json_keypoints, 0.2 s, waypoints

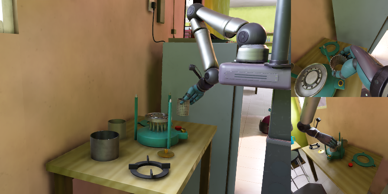R 385 -98 210, 62 17 -77, 27 -96 1, 57, tips 16 9 125, 21 80 126, 3 81 125, -13 77 121, -28 86 110. Base. Camera -120 1161 470, 50 -85 -18, -86 -51 2
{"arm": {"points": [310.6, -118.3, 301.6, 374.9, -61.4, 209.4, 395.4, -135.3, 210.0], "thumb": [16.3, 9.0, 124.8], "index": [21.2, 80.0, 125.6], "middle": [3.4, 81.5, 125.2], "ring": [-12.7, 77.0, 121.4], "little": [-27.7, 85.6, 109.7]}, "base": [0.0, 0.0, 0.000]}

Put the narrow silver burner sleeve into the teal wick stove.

{"arm": {"points": [344.7, -75.8, 325.0, 404.7, -18.2, 233.2, 427.8, -75.4, 233.1], "thumb": [17.3, 57.0, 110.8], "index": [20.3, 51.1, 118.6], "middle": [3.9, 65.9, 122.0], "ring": [-12.6, 70.7, 120.6], "little": [-27.7, 84.6, 109.7]}}
